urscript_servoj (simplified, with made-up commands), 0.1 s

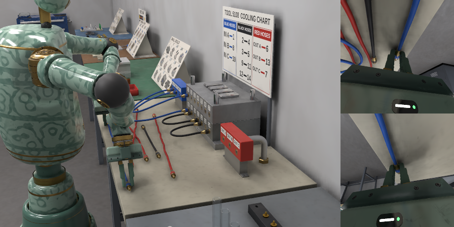R joints 98 61 -138 137 -161 102 -36, 266 -360 17, 0 -44 -90, 100 0 0, 14. L joints 88 39 -125 135 -156 112 -22, 265 248 18, 0 42 -91, -100 0 0, 14. Torso joints 356. Base. Camera 129 -1578 656, 22 92 -32, 97 -24 -4
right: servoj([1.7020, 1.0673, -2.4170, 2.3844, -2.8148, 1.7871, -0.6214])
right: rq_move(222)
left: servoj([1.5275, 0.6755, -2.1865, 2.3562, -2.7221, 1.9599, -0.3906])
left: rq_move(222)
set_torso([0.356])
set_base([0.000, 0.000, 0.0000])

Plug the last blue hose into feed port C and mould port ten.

right: servoj([1.7965, 1.0859, -2.4126, 2.4436, -2.7756, 1.8471, -0.6860])
right: rq_move(254)
left: servoj([1.6135, 0.7086, -2.1691, 2.4152, -2.6682, 1.9876, -0.4374])
left: rq_move(254)
set_base([0.000, 0.000, -0.0001])
